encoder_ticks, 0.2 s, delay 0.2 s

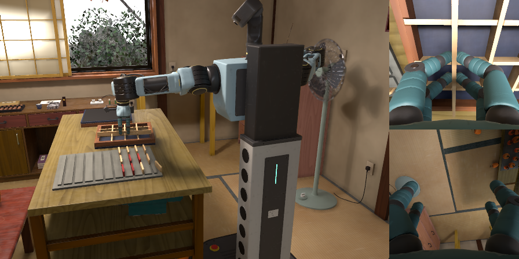R joints 106 57 -104 108 98 -86 -25, 458 -237 151, 0 0 -100, 26 97 0, 102, tips 18 -59 131, 19 59 131, -19 59 131, -19 -59 131. L joints 54 84 -63 95 -96 81 3, 425 484 54, 0 3 -100, 99 -15 0, 0, tips 19 8 130, 19 -8 131, -19 -8 130, -19 8 130. Torso joints 619. Base. Camera -1193 705 587, 89 -32 -31, -34 -94 0
3254,2700,859,3281,3159,1068,1758,102,18,-59,131,19,59,131,-19,59,131,-19,-59,131,2661,3001,1326,3130,953,2969,2079,0,19,8,130,19,-8,131,-19,-8,130,-19,8,130,619,0,0,2048

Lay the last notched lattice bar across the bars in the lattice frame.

3254,2699,859,3280,3159,1068,1758,102,18,-59,131,19,59,131,-19,59,131,-19,-59,131,2655,2997,1324,3118,967,2960,2068,0,19,-20,111,19,34,94,-19,32,96,-19,-32,98,619,0,0,2048
